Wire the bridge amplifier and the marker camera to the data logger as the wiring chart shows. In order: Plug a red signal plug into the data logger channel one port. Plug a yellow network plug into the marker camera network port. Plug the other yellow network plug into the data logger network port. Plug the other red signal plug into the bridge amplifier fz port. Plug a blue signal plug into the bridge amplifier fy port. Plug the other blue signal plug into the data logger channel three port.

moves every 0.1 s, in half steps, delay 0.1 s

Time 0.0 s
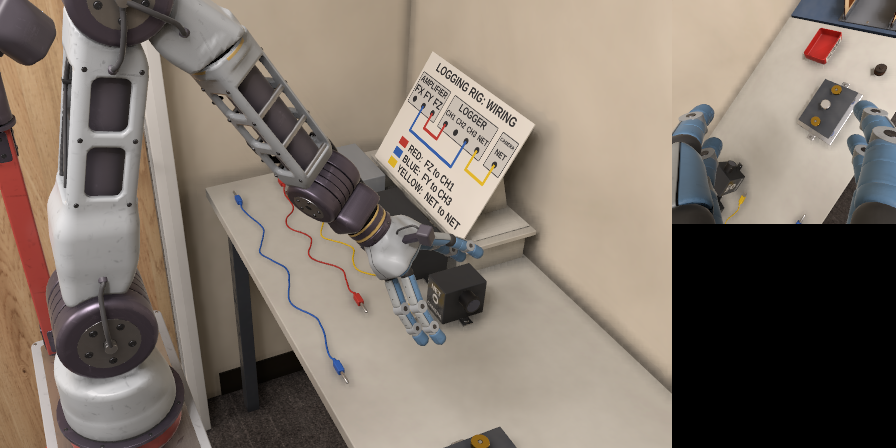C535 R539681464571571495457537418126t518426647i518574647m482574647r482426647e442561444

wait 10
B500501503
B500504511
B500508522
B500513533
B500517542
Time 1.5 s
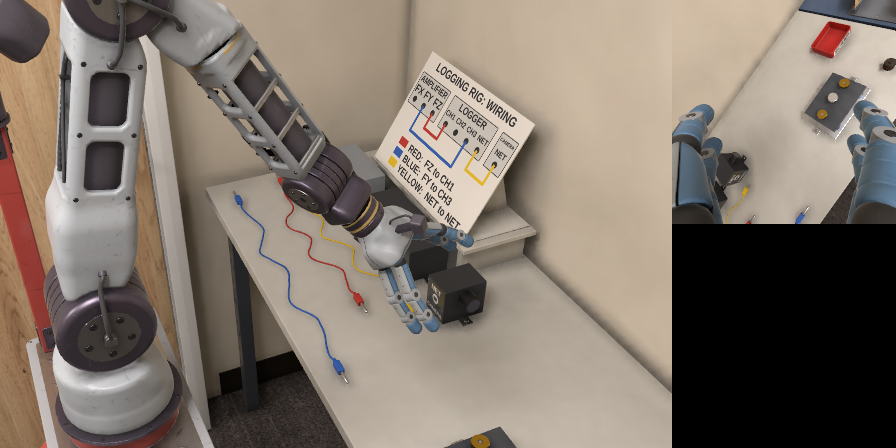C535 R536681473571571498461537416126t518426647i518574647m482574647r482426647e440561448

B501521551
B502524560
B504527567
B506529572
B507531576
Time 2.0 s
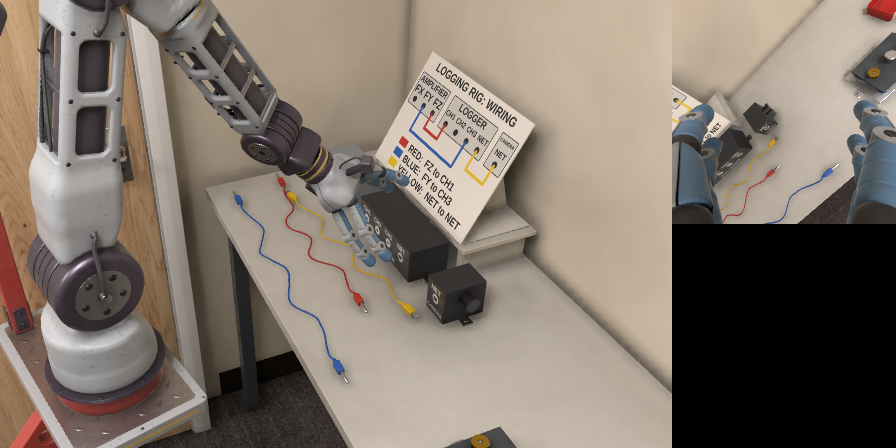C535 R517681517570571513480537409126t518426647i518574647m482574647r482426647e429561469

B508532579
B511532580
B514530579
B514528577
B514526573
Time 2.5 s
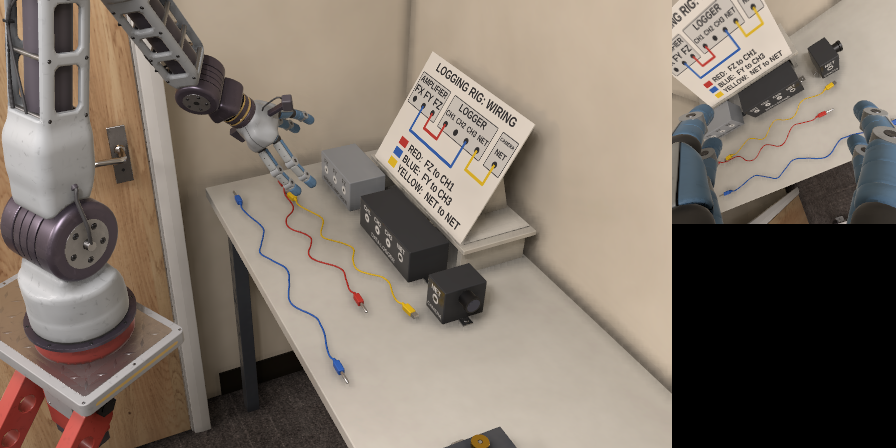C535 R478682570563571533507536407126t518426647i518574647m482574647r482426647e408561499

B515523568
B515520562
B514517554
B512514545
B510510536
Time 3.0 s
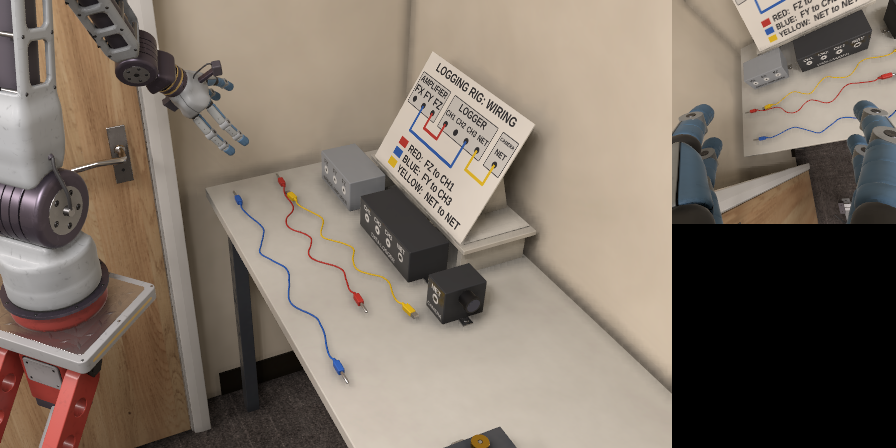C535 R441681605554571546529536411126t518426647i518574647m482574647r482426647e388561520

B507506526
B504504514
hold
hold
hold
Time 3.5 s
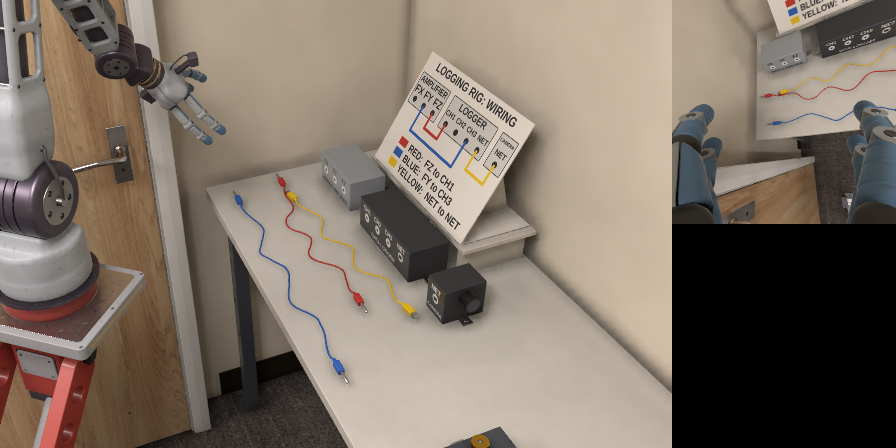C535 R430682613550571550535537414126t518426647i518574647m482574647r482426647e381561526

hold
R500524488499514515500t500501500i500499500m500499500r500501500
R497548474498528531500t500504500i500496500m500496500r500504500
R492562471500538541500t500508500i500492500m500492500r500508500
R488564470503544544500t500510500i500491500m500491500r500509500
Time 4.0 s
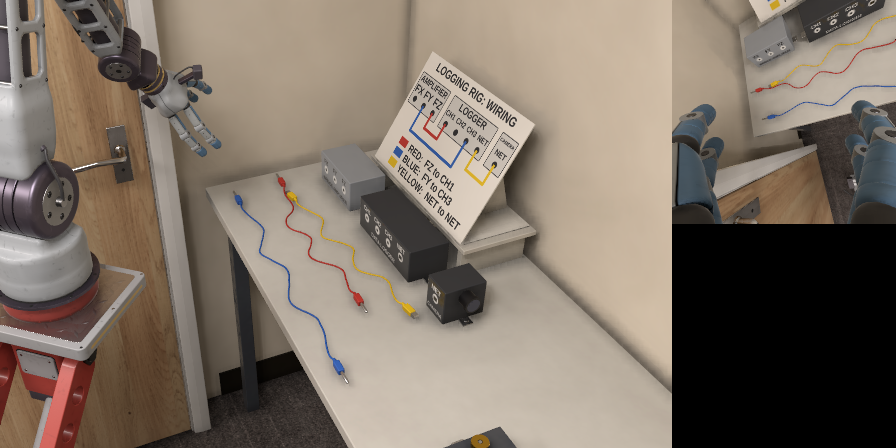C535 R429688609546578543517540410125t518429647i518571647m482571647r482429647e383562528

R483566475504550550500t500510500i500490500m500490500r500510500
R478566482508554551500t500508500i500490500m500490500r500510500
R478560492512556551500t500506500i500489500m500489500r500511500
R482552500514558550500t500505500i500489500m500489500r500511500
R490544510518560547500t500506500i500489500m500489500r500511500
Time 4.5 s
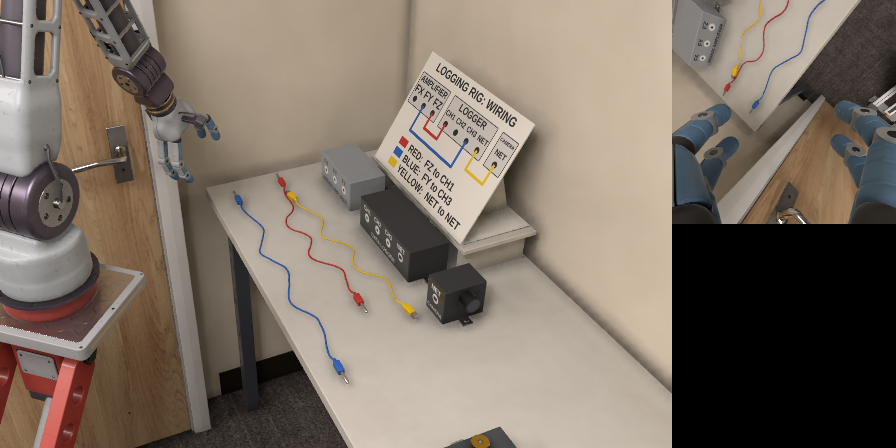C535 R424705604524592532454540421095t518443647i518554647m482554647r482446647e389565538

R497538517521562545500t500507500i500489500m500489500r500511500
R506534521524564540500t500508500i500489500m500489500r500511500
R520528527525566534500t500508500i500489500m500489500r500511500
R536524527529570531500t500508500i500489500m500489500r500511500
R554522524530574527500t500508500i500489500m500489500r500511500
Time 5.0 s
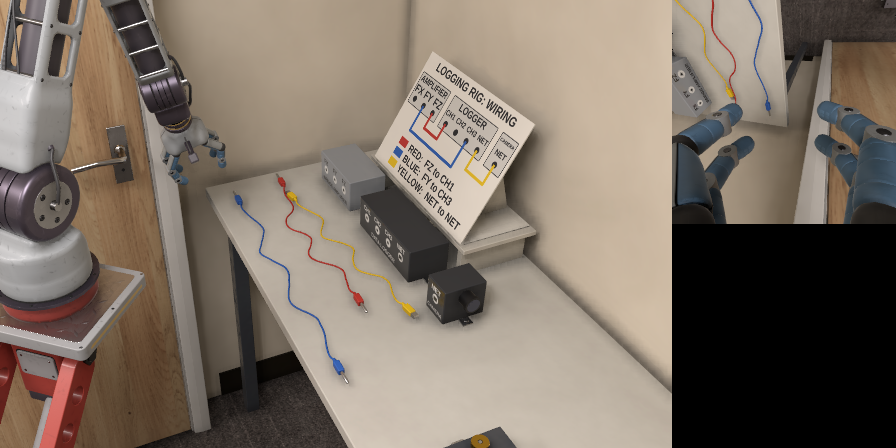C535 R425715610511590542407525472067t518455647i518538647m482538647r482462647e398571548

R573520518531578522500t500508500i500488500m500488500r500512500
R589522508530582516500t500509500i500488500m500488500r500512500
R598520492529580511500t500510500i500494500m500494500r500506500
R601520475523578503500t500511499i500495499m500495499r500505499
R600520459520574500500t500511500
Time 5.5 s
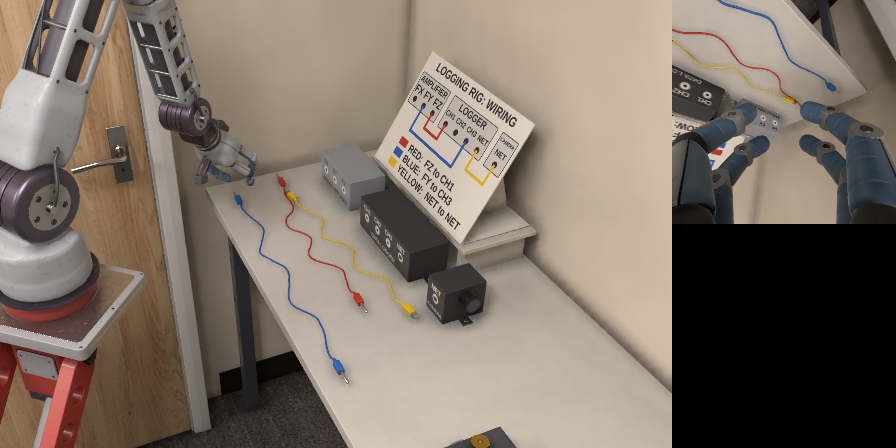C535 R448720612532580550412506547038t518469647i518523647m482523647r482477647e410578556

R592518449516570497500t500503499i500493498m500493498r500507498
R584518440513564493500t500510497i500482494m500482494r500518494
R569516439509556492500t500502500i500501501m500501501r500499501
R554512446505546493500t500503500i500499500m500499500r500501500
R528506468501526496500t500499502i500509503m500509503r500491503
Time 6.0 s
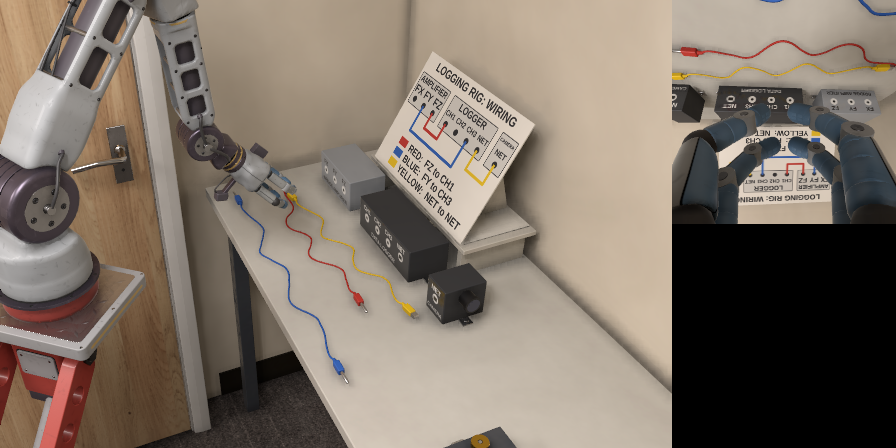C535 R472725597560573532453500588018t518480646i518514645m482514645r482486645e420585560

hold
hold
R498500500500500500500
hold
hold
R520514488500520500500
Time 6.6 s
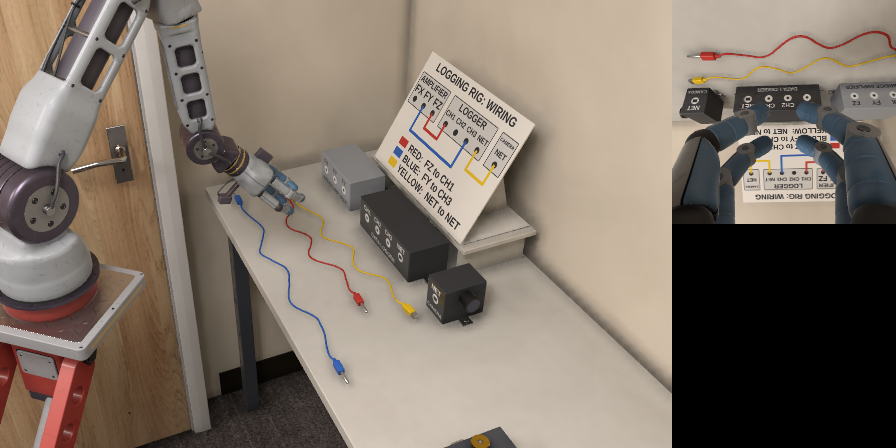C535 R474725594564572528460500591025t518479647i518520647m482520647r482480647e421587561

R542526475500542502500
R549532472500550502500
R545528470500550502500
R543528473498550502500
R543526473498550502500
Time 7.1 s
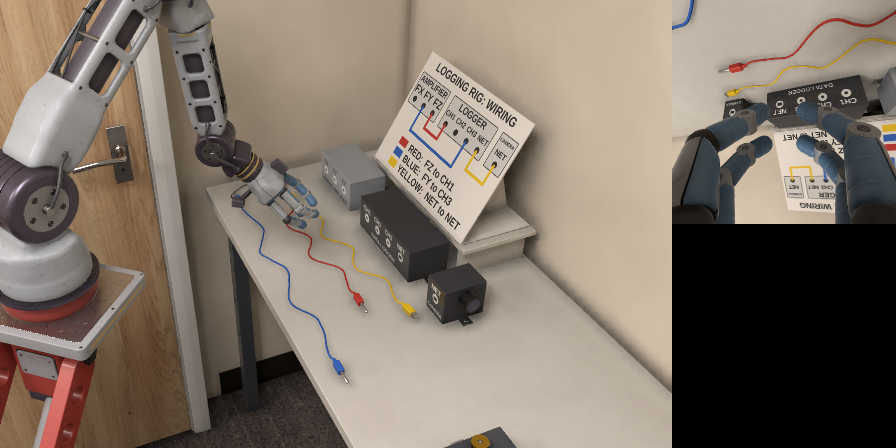C535 R484731588568573506492500600025t518479647i518520647m482520647r482480647e426593566

R542528473500550502500
R541526471500550502500
R541526471500550502500
R543528471500550502500
R543528473500550502500
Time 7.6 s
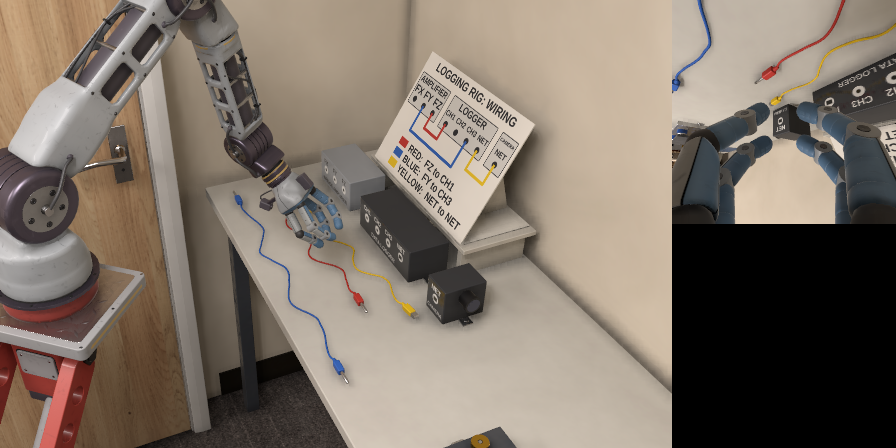C535 R495739579562574474538500592025t518479647i518520647m482520647r482480647e433603570

R543528473502550502500
R541526471502550500500
R541528471500548500500
R538534476500548502500
R534542479502548502500
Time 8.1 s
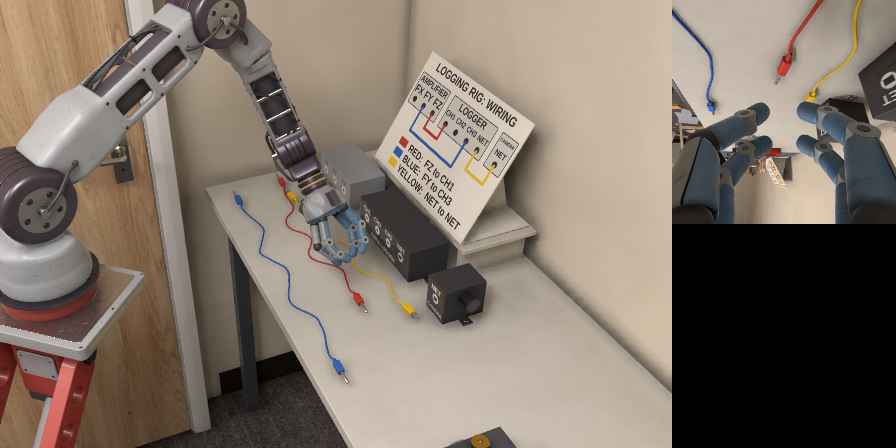C535 R506746571543575450576500565025t518479647i518520647m482520647r482480647e445616570

R522550487502540502500
R509552494500528500500
R500534498500514500500
R500512498
hold
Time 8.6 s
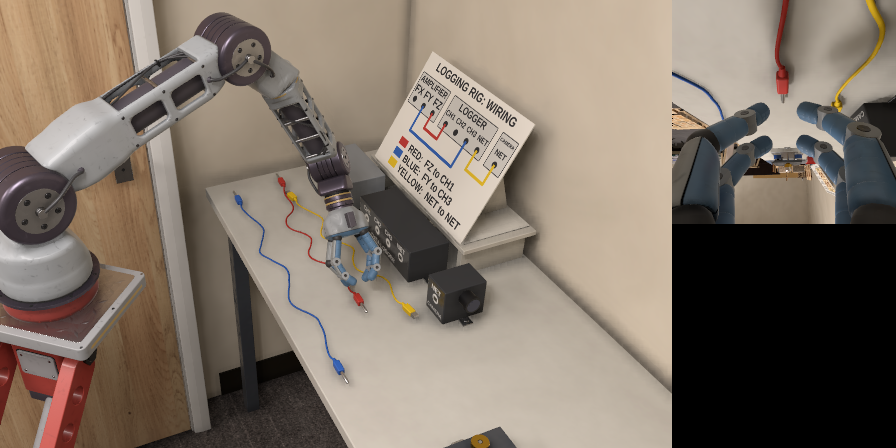C535 R510758567525576440592500538025t518479647i518520647m482520647r482480647e453631571

hold
R500516500500502500500
R500530498
R499534496500502500500
R502528498
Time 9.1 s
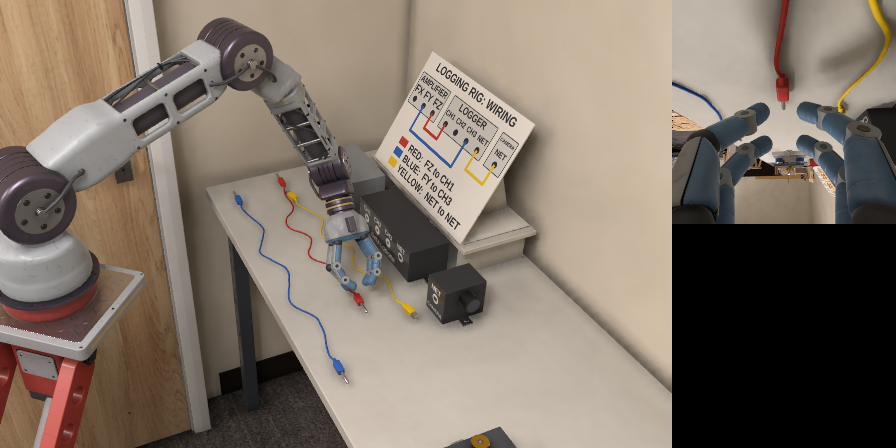C535 R510761567524576439593500537025t518479647i518520647m482520647r482480647e454634571

R502524500
R500518500
R500516500
R500514500
R500508500
